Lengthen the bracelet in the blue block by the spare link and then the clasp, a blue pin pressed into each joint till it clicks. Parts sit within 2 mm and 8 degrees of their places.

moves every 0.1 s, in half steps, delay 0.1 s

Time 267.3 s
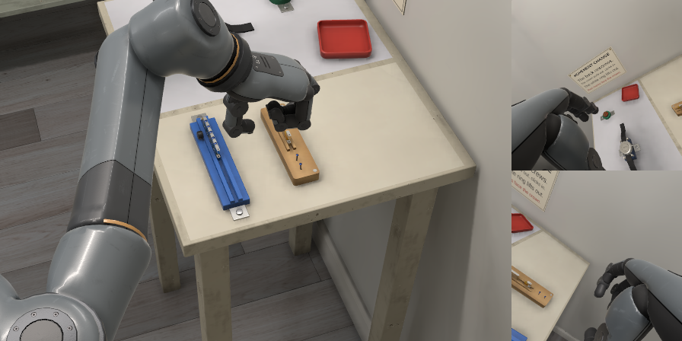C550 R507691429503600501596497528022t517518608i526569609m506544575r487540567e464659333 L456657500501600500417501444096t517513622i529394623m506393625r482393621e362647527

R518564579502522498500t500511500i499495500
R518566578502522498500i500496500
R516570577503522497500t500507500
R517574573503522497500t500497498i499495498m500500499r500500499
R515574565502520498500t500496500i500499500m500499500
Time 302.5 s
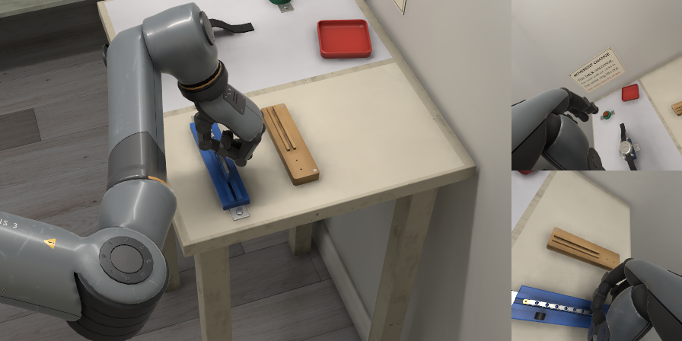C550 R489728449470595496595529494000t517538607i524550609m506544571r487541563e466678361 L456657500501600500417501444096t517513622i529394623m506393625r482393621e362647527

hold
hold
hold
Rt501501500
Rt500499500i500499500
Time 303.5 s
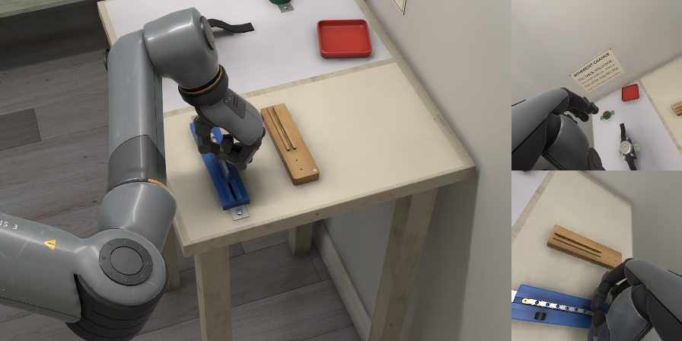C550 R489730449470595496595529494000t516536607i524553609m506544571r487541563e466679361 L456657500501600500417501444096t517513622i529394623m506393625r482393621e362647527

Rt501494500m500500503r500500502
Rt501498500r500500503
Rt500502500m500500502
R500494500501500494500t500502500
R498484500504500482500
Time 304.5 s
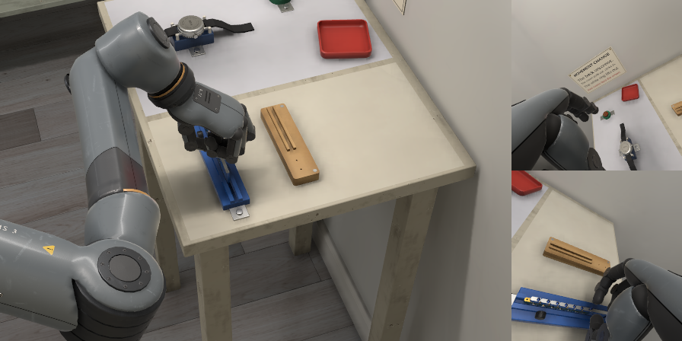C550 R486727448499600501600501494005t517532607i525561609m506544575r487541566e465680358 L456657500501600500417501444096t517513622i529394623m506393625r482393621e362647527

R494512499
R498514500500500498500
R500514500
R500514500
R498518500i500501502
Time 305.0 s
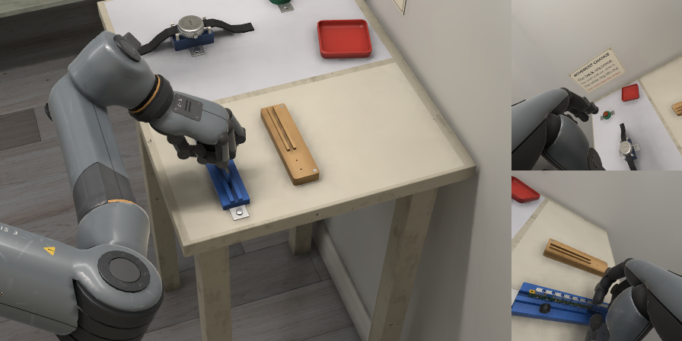C550 R485729448508600502600492494004t517532607i525560607m506544575r487541566e465681358 L456657500501600500417501444096t517513622i529394623m506393625r482393621e362647527

R498522500
R500526500i500502503
R500526500i500502503
hold
Ri500503504
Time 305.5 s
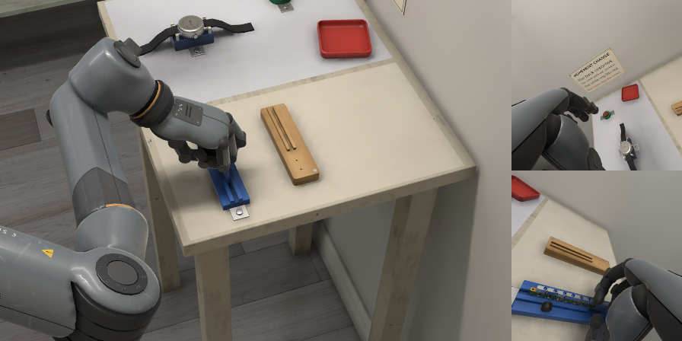C550 R485731448509600503599492494004t517532607i525559607m506544575r487541566e465682358 L456657499501600500417501444096t517513622i529394623m506393625r482393621e362647527

Ri500504505
hold
R498514500i500505505
R498504500i500505506
R498496500
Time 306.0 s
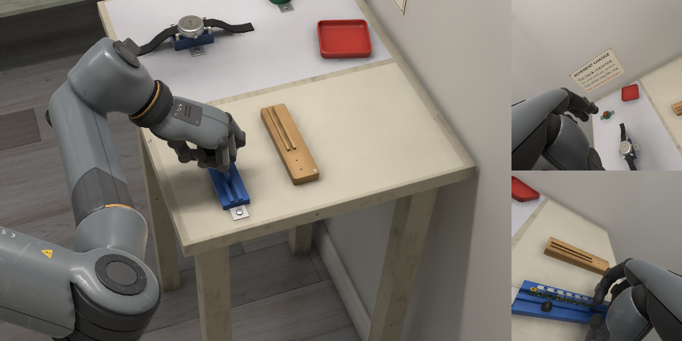C550 R485731448508600503599492494004t517532607i525561608m506544575r487541566e465682358 L456657499501600500417501444096t517513622i529394623m506393625r482393621e362647527

R500488498i500504504
R501476496
R500456490i500500499e508478491
R497442475i500497497e509470479
R494432460i500497496
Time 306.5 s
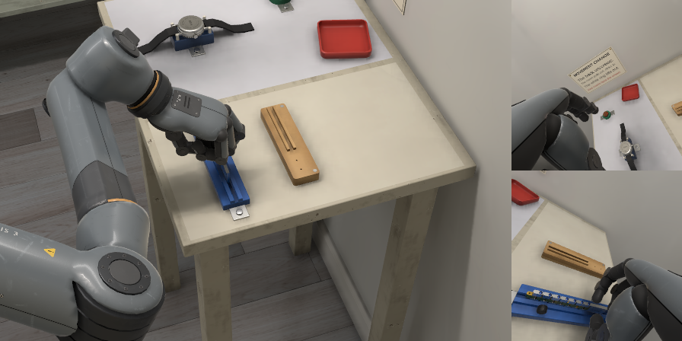C550 R484723446507600502600493494006t517532607i525564612m506544575r487541566e466678355 L456657500501600500417501444096t517513622i529394623m506393625r482393621e362647527

R493440456
R496456462i500499499
R499474477
R500490492
hold
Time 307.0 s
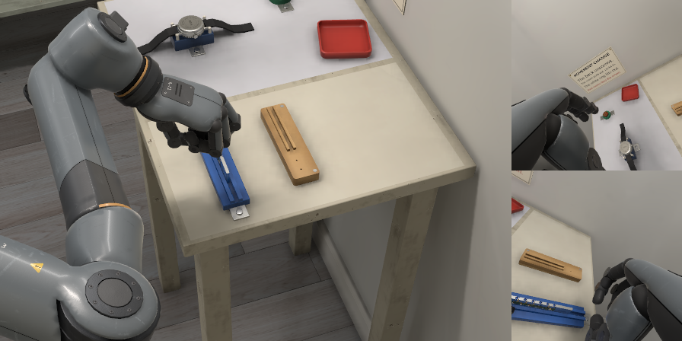C550 R483711437507600502600493494005t517532607i525561609m506544575r487541566e466673348 L456657500501600500417501444096t517513622i529394623m506393625r482393621e362647527

hold
hold
hold
hold
hold
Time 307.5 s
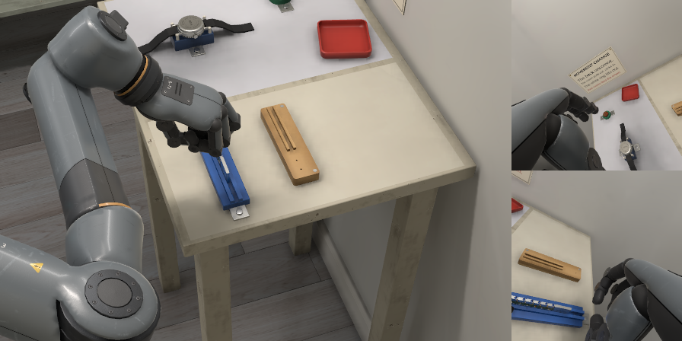C550 R483711437507600502600493494004t517532607i525561609m506544575r487541566e466673348 L456657500501600500417501444096t517513622i529394623m506393625r482393621e362647527

hold
hold
hold
hold
hold
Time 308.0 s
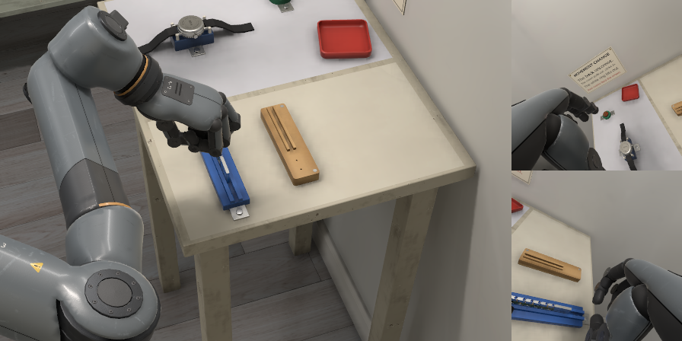C550 R483711437507600502600493494004t517532607i525561609m506544575r487541566e466673348 L456657500501600500417501444096t517513622i529394623m506393625r482393621e362647527

done
